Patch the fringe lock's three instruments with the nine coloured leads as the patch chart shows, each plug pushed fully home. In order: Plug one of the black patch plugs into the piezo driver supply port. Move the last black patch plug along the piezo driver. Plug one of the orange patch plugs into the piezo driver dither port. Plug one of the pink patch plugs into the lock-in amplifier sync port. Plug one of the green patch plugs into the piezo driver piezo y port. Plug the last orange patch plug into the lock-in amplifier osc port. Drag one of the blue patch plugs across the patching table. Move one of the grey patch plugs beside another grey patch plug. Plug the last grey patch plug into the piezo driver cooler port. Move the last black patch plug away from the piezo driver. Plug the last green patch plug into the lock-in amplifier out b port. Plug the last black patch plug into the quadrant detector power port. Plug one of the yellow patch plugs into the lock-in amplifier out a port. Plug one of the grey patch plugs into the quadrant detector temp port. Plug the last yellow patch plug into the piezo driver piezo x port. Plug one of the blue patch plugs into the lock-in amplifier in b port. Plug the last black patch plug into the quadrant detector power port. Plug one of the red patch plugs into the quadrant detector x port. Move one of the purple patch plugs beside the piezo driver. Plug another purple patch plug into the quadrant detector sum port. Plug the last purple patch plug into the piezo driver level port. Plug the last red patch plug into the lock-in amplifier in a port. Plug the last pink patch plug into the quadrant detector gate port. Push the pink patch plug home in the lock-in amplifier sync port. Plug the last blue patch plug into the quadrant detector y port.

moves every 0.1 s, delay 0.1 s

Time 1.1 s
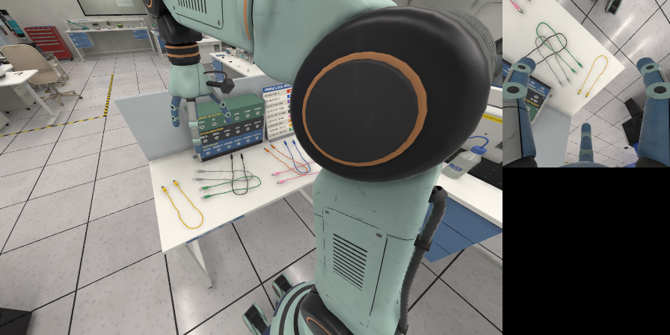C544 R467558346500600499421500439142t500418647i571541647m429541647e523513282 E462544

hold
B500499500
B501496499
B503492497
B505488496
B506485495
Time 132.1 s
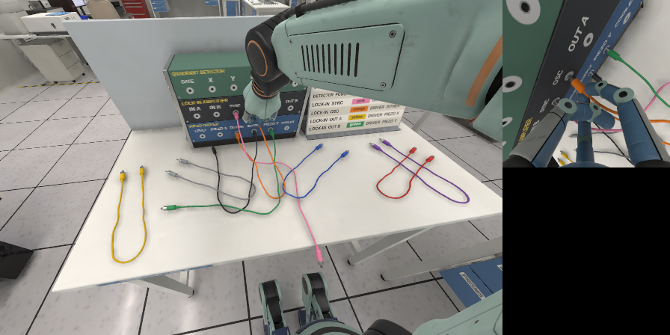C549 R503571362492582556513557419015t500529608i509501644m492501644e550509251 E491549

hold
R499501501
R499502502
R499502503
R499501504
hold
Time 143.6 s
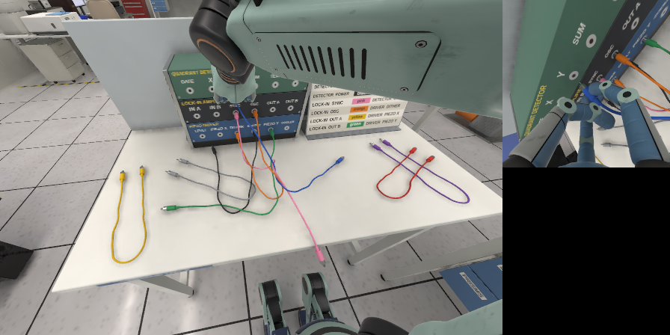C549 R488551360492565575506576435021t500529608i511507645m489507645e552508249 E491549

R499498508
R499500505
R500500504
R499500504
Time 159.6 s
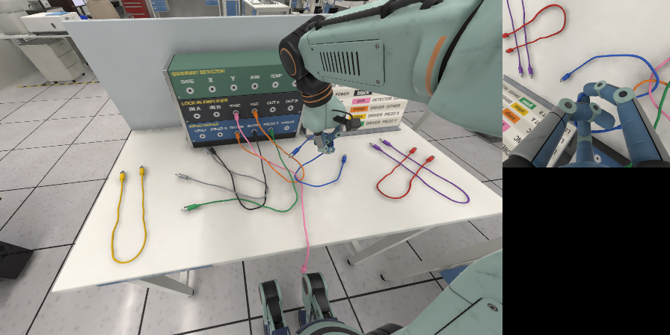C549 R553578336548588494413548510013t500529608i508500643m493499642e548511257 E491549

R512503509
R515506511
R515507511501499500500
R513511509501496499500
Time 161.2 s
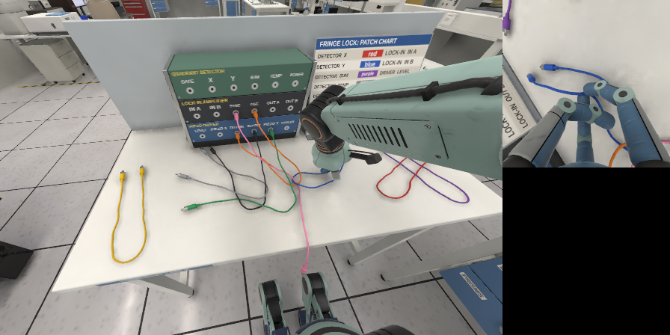C549 R560597333543587523423549459013t500529608i508500643m493499642e552507240 E491549

hold
hold
hold
hold
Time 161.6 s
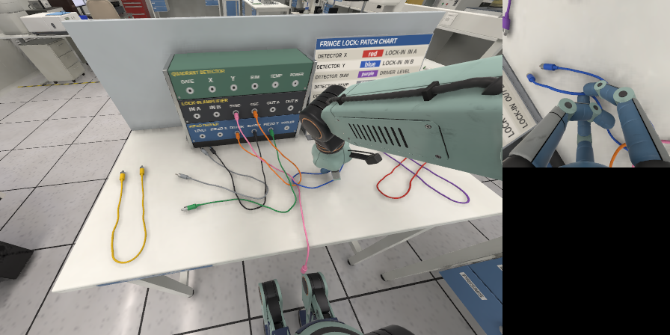C549 R560597333543587523423549459013t500529608i508500643m493499642e552507240 E491549

Ri500505503m498506504
Ri508510502m491510503
Ri508509501m492509502
Ri508506500m492507501
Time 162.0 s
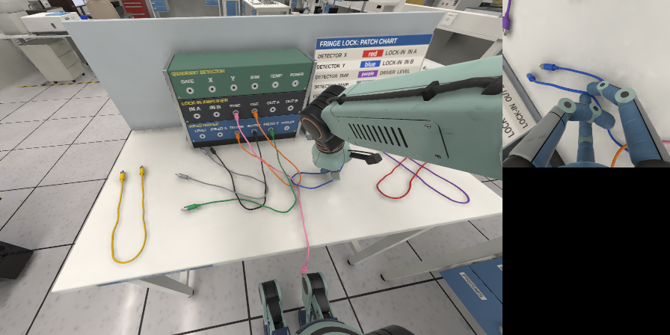C549 R560597333543587523423549459022t500529608i513507645m488507645e552507240 E491549

Ri511506501m489507501
Ri512507502m488507502
Ri512507501m488507501
Ri510506501m490506501
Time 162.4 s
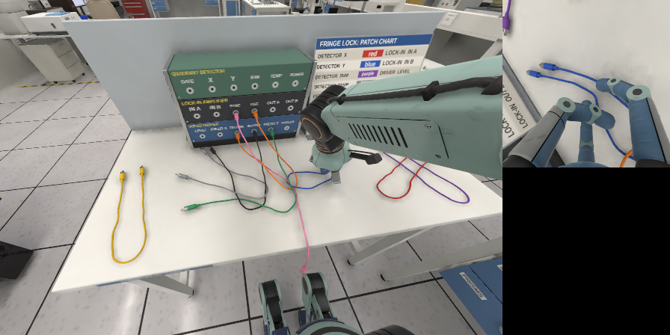C549 R560597333543587523423549459041t500529608i525514646m476514646e552507240 E491549

hold
hold
Rm498501500
hold
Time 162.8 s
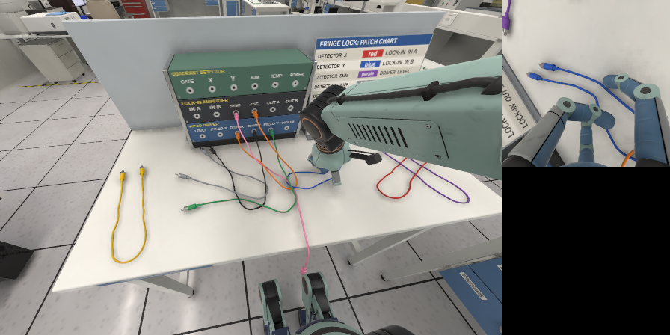C549 R560597333543587523423549459050t500529608i531518647m470518646e552507240 E491549

hold
R499491499
R498480498500499500500
R497469498
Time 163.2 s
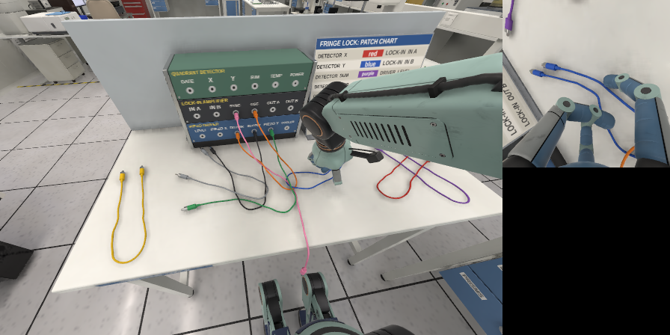C549 R560593332543587523423549458051t500529608i531518647m469518646e552507238 E491549

R497462498
R497459499
R498462499
R498469499
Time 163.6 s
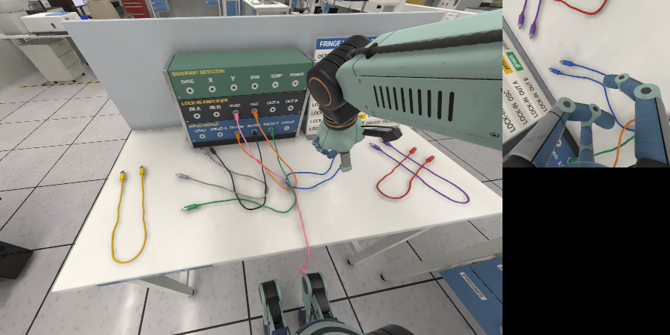C549 R559576332542587524423549458051t500529608i531518647m469518646e554506234 E491549

R499479499
R500489500
R500497500
hold
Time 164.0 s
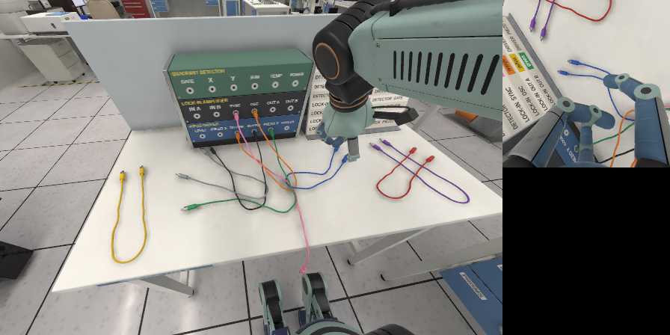C549 R558570331543587523423549458051t500529608i531518647m469518646e554506233 E491549

hold
hold
Ri491495502m509495502
hold
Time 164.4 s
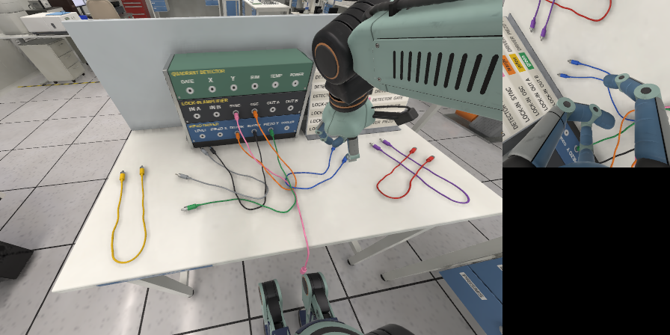C549 R558570331543587523423549458050t500529608i530517647m470518647e554506233 E491549

Ri490495501m509494501
Ri489494498m511493498
hold
hold
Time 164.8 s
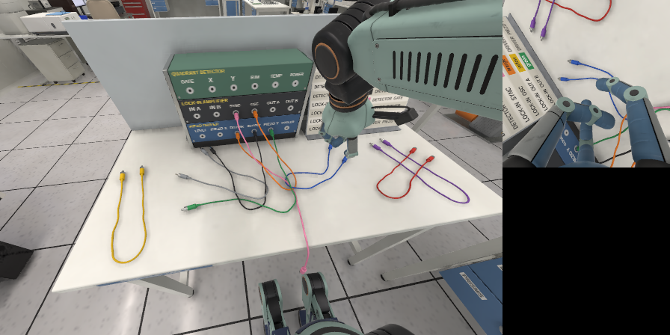C549 R558570331543587523423549458031t500529608i518510647m482510647e554506233 E491549

hold
hold
hold
hold
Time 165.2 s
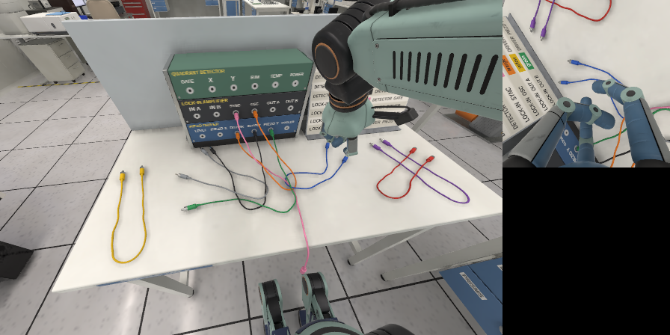C549 R558570331543587523423549458027t500529608i516509646m485509646e554506233 E491549

hold
hold
hold
hold
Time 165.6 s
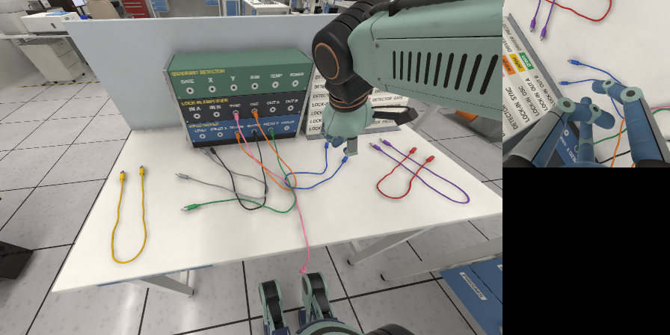C549 R558570331543587523423549458027t500529608i516509646m485509646e554506233 E491549

hold
hold
hold
hold
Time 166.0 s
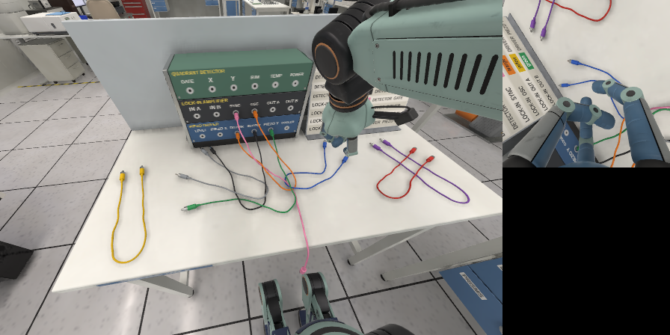C549 R558570331543587523423549458027t500529608i516509646m485509646e554506233 E491549

hold
hold
hold
hold
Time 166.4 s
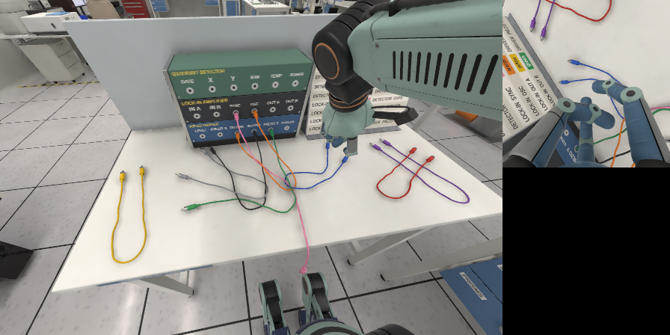C549 R558570331543587523423549458027t500529608i516509646m485509646e554506233 E491549

hold
hold
hold
hold
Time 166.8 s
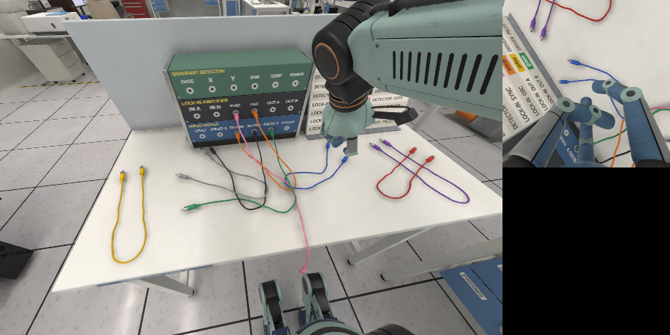C549 R558570331543587523423549458027t500529608i516509646m485509646e554506233 E491549

hold
hold
hold
hold
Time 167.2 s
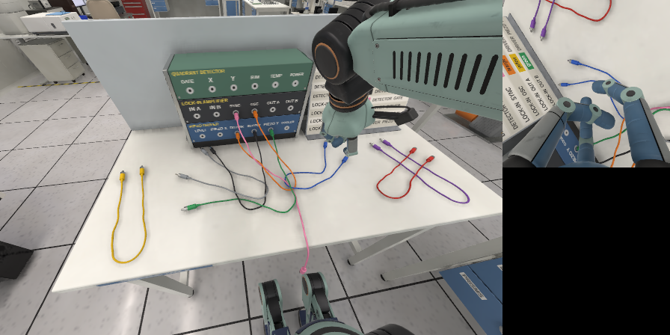C549 R558570331543587523423549458027t500529608i516509646m485509646e554506233 E491549

hold
hold
hold
hold
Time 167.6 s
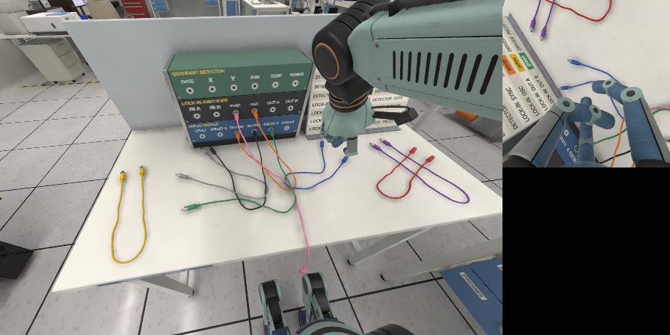C549 R558570331543587523423549458027t500529608i516509646m485509646e554506233 E491549

hold
hold
hold
hold
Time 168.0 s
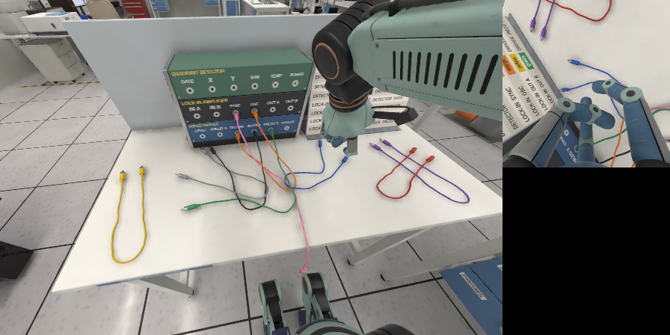C549 R558570331543587523423549458027t500529608i516509646m485509646e554506233 E491549

hold
hold
hold
hold
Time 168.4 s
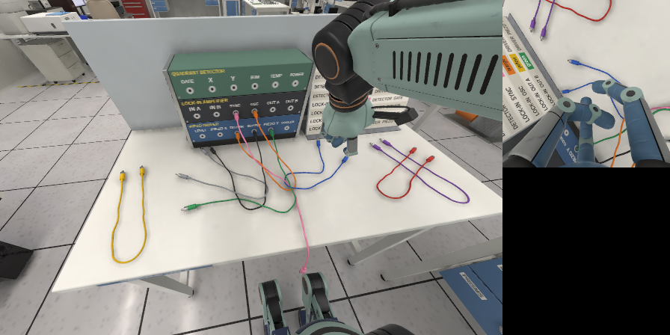C549 R558570331543587523423549458027t500529608i516509646m485509646e554506233 E491549

hold
hold
hold
hold
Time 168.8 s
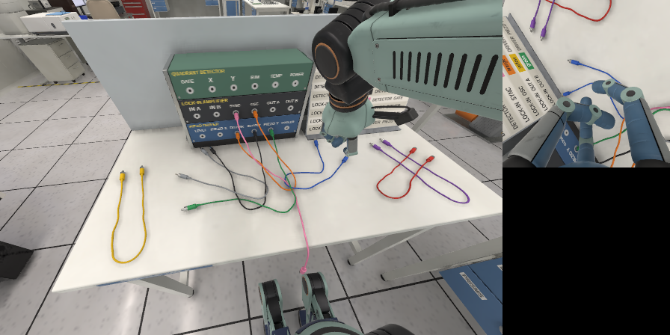C549 R558570331543587523423549458027t500529608i516509646m485509646e554506233 E491549

hold
hold
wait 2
B500501500
B500504500
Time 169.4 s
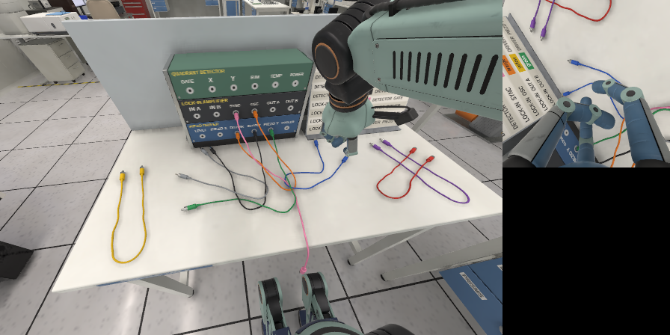C549 R558570331543587523423549458027t500529608i516509646m485509646e554506233 E491549

B500508500
B500512500
B500516500
B500521500
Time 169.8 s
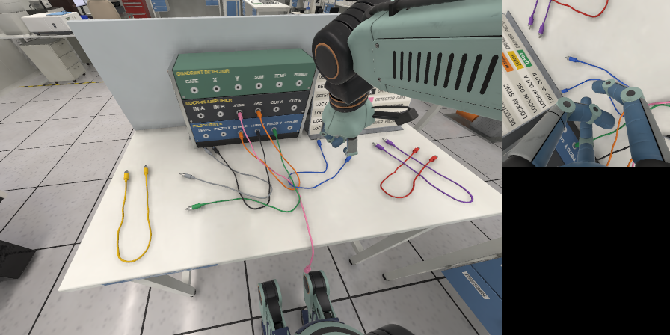C549 R558570331542587523423548458027t500529608i516509646m485509646e555507233 E491549

B500524500
B500526500
B500529500
B501532500
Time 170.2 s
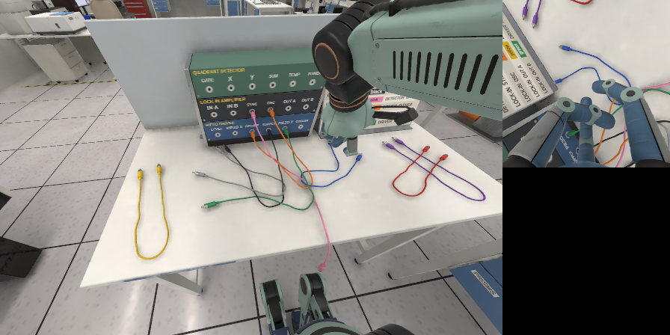C549 R558570331542587523423548458027t500529608i516509646m485509646e554507233 E491549

B501534500
B500536500
B500537500
B500538500
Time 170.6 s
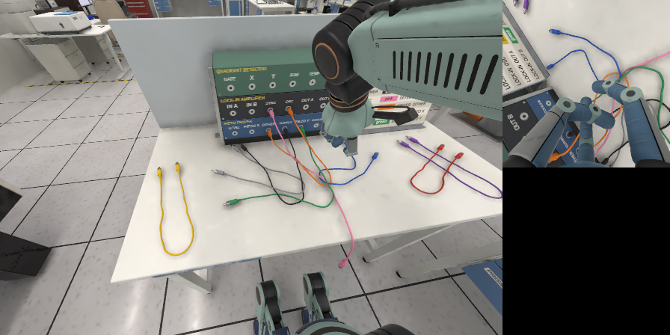C549 R558570331543587523423549458027t500529608i516509646m485509646e556506233 E491549

B500538500
B500538500
B500537500
B500536500
